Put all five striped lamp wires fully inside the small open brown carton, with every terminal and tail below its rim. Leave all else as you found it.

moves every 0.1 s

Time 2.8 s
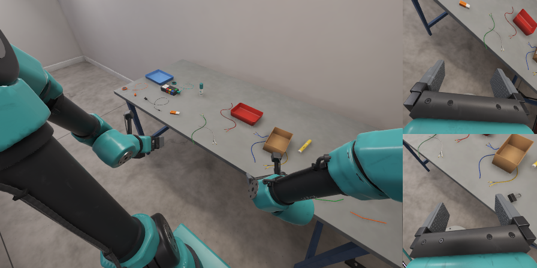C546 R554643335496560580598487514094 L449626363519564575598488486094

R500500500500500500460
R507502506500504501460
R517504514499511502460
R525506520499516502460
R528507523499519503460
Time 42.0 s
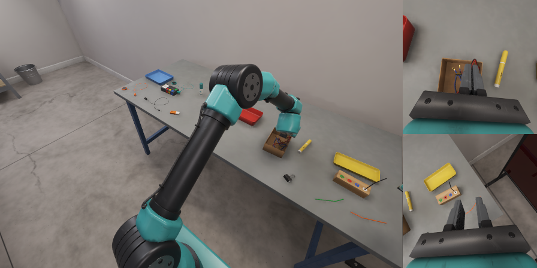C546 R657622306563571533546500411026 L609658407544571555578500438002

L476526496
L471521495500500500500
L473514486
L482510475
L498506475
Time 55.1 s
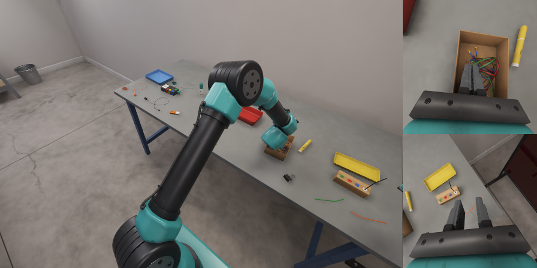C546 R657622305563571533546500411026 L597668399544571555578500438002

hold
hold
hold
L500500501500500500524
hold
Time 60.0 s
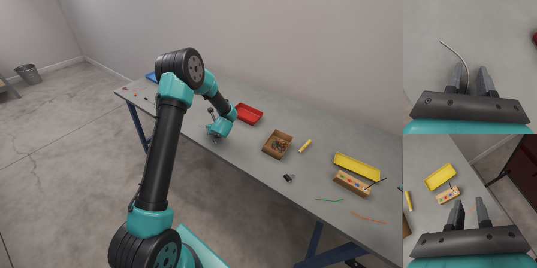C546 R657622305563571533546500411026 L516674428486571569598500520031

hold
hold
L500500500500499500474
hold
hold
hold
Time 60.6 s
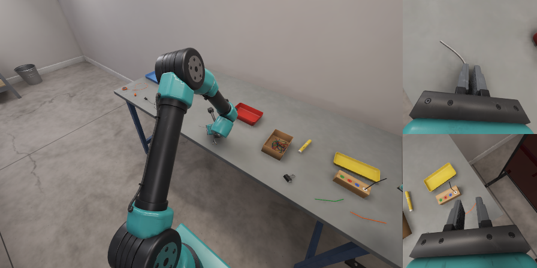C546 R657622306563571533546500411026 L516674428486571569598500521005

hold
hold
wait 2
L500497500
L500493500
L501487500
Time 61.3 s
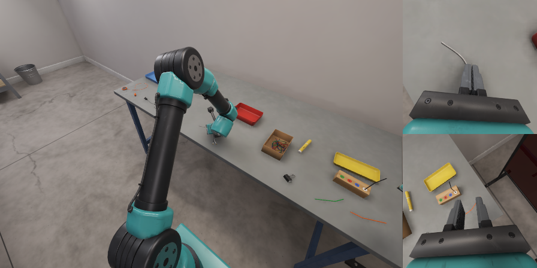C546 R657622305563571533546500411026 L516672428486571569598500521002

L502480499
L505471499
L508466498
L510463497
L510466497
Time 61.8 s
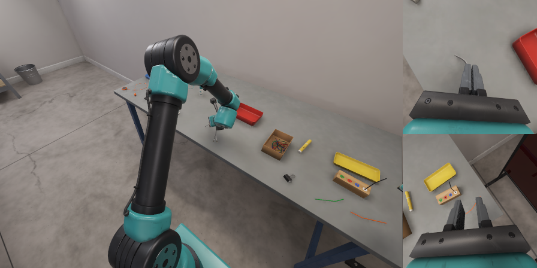C546 R657622305563571533546500411026 L519656427486571569598500521002

L507479499
hold
hold
hold
hold
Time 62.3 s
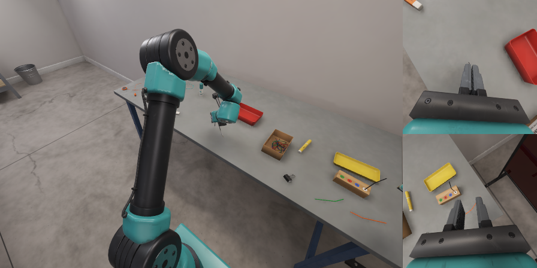C546 R657622306563571533546500411026 L520651427486571569598500521002

hold
hold
hold
hold
hold
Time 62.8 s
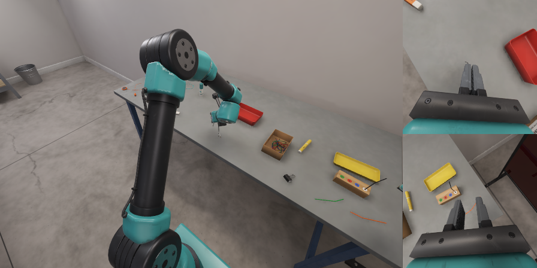C546 R657622306563571533546500411026 L520651427486571569598500521002

hold
hold
hold
hold
hold
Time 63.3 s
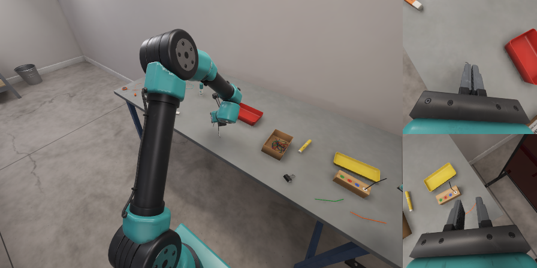C546 R657622306563571533546500411026 L520651427486571569598500521002

hold
hold
hold
L513496495500504500500
L526491491500508500500
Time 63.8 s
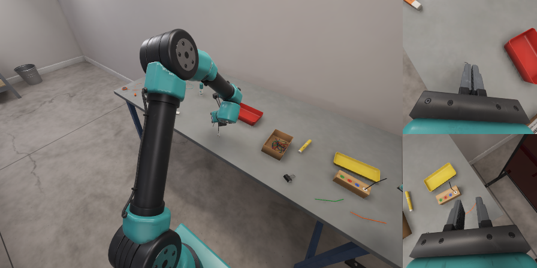C546 R657622305563571533546500411026 L522651426487571569598500518002

L537486487500511500500
L542484485500513500500
L547482483500515500500
L548482483500518500500
L551481483500519500500
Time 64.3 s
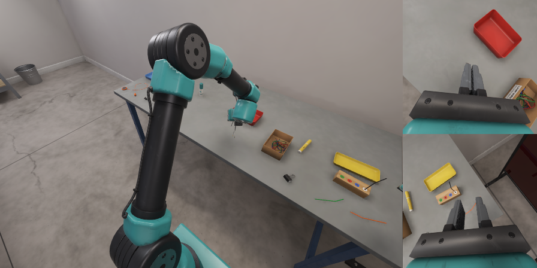C546 R657622306563571533546500411026 L546642418505571570600500492002

L551481482500519500500
L552483481500519500500
L552485481500519499500
L551489482500517499500
L548492483500515499500
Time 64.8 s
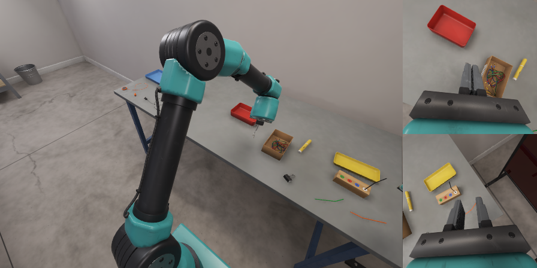C546 R657622306563571533546500411026 L573633407528571565591500460002

L545497483500513500500
L541500484500513500500
L535502487499511500500
L528502490499509499500
L521501493500507499500
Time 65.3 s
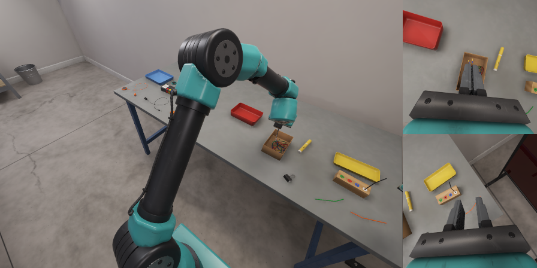C546 R657622305563571533546500411026 L593633400540571558582500442002

L514501495500505500500
L507500497
L502500499
hold
hold
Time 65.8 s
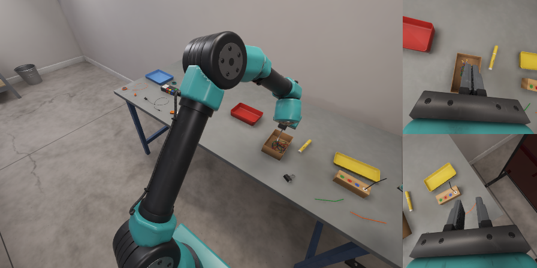C546 R657622306563571533546500411026 L598633398544571555578500437002

hold
hold
hold
hold
L505509503
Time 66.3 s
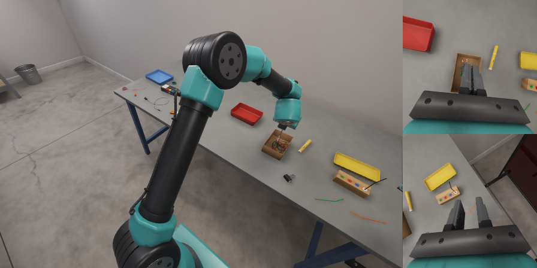C546 R657622306563571533546500411026 L598633398544571555578500437002

L508519506
L507528505
L504530503
L505531507
L507529514
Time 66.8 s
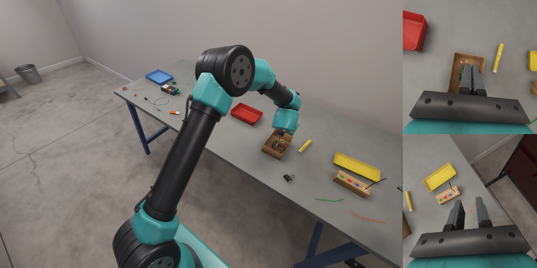C546 R657622305563571533546500411026 L601647401544571555578500437002

L511527519
L514526518
L510527503
L502528486
L488523478
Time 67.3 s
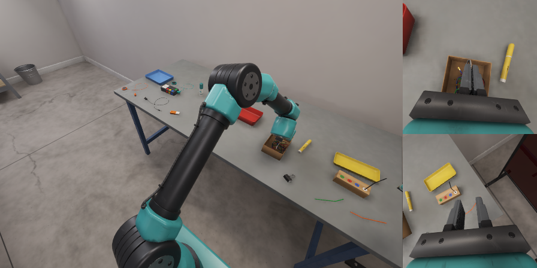C546 R657622305563571533546500411026 L606662404544571555578500437002

L475516478
L473508481
L479504484
L488502490500500500500
hold
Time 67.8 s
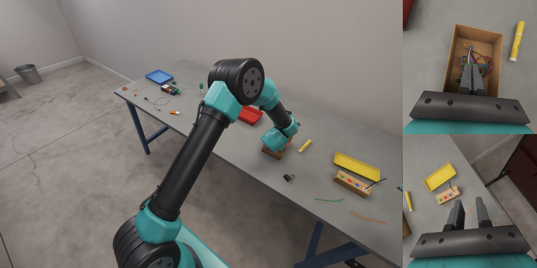C546 R657622306563571533546500411026 L595667396544571555578500437002

hold
hold
L500500500500500500524
hold
hold
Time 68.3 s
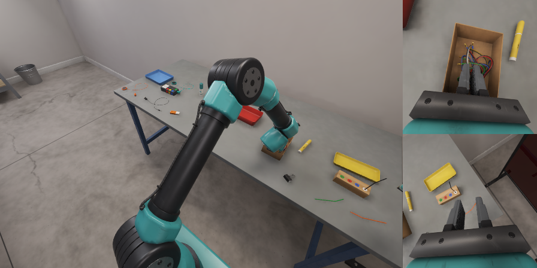C546 R657622305563571533546500411026 L595667395545571555578500437011

hold
hold
hold
L498496498
L491484490
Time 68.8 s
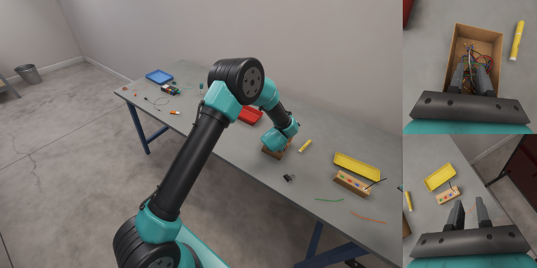C546 R657622305563571533546500411026 L595666395545571555578500437026

L485471482
L483465478
L485470481
L491483489
hold
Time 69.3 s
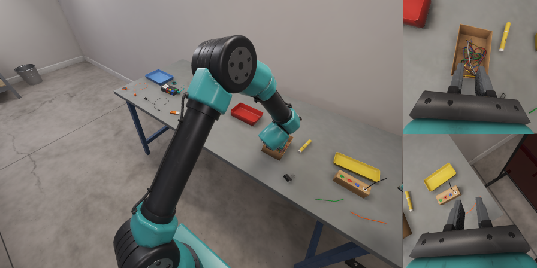C546 R657622306563571533546500411026 L588652386545571555578500437026

hold
L500500500
hold
hold
hold
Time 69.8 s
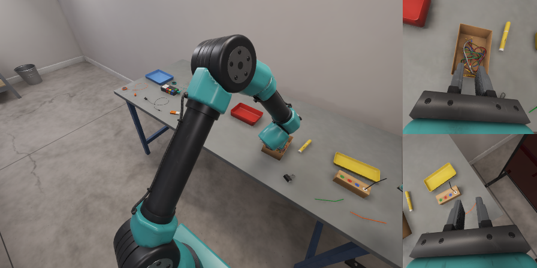C546 R657622305563571533546500411026 L587652386545571555578500437026

hold
hold
hold
hold
L507488507500500500540
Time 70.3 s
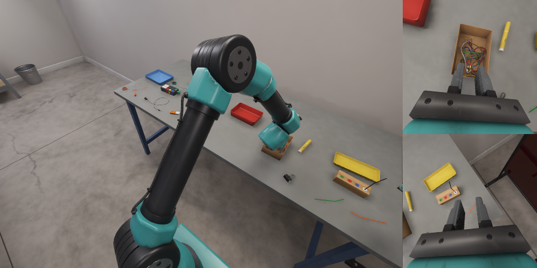C546 R657622305563571533546500411026 L587652386545571555578500437026

L514475514500500500540
L518466518500500500540
L519464519500500500540
L518465519500500500540
L516470516500500500538
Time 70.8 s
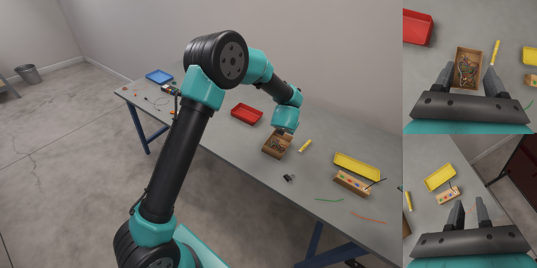C546 R657622305563571533546500411026 L596635395544571555578500438065

L509482510
hold
hold
hold
hold
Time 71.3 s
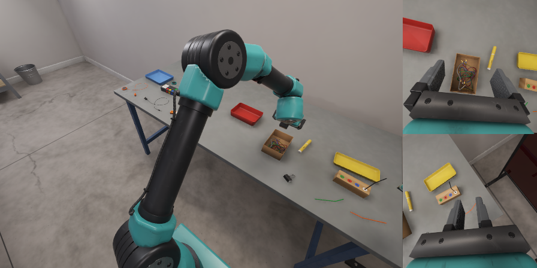C546 R657622306563571533546500411026 L599630397544571555578500438094

hold
hold
hold
hold
hold
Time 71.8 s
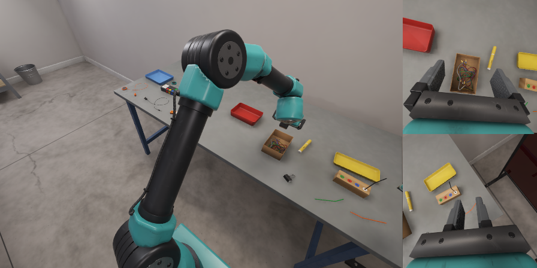C546 R657622306563571533546500411026 L599631397544571555578500438094

L491492502
L481483504
L474476505
L472474506
L472475506
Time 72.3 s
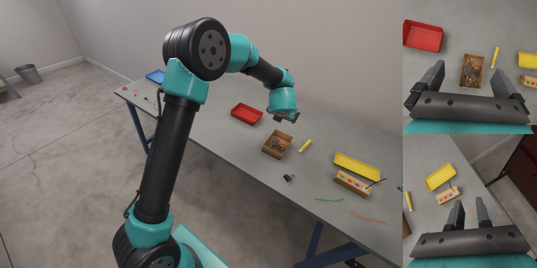C546 R657622306563571533546500411026 L588621399544571555578500438094

L478480506
L487488503
hold
hold
L501500500
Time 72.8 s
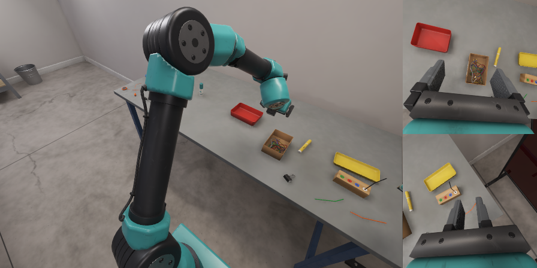C546 R657622305563571533546500411026 L582616401544571555578500438094

R500500500500501500540
R500500500500501500540
R500500500500500500540
R500500500500500500540
R500500500500500500540
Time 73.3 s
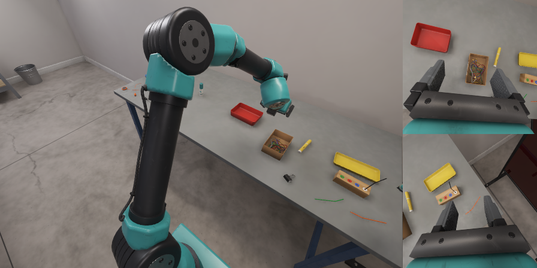C546 R657622305563571532546500411059 L582616401544571555578500438094

R500500501500500500535
hold
R500500500
hold
hold
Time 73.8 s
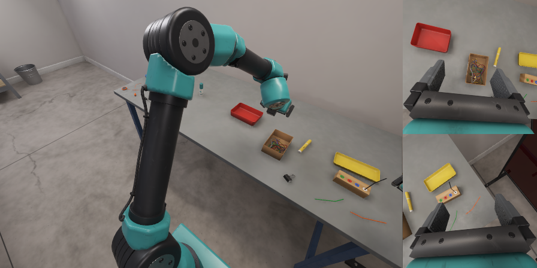C546 R657622306563571532546500411094 L582616401544571555578500438094

hold
hold
hold
hold
hold
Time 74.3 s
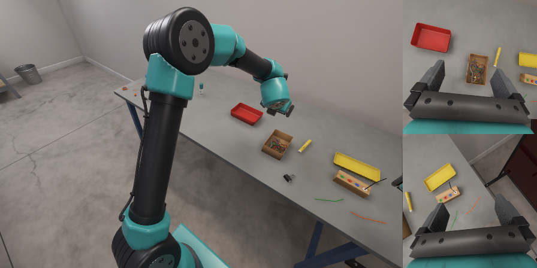C546 R657622306563571532546500411094 L582616401544571555578500438094

hold
hold
hold
hold
hold
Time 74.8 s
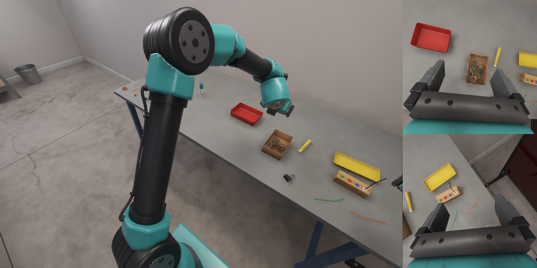C546 R657622306563571532546500411094 L582616401544571555578500438094

done
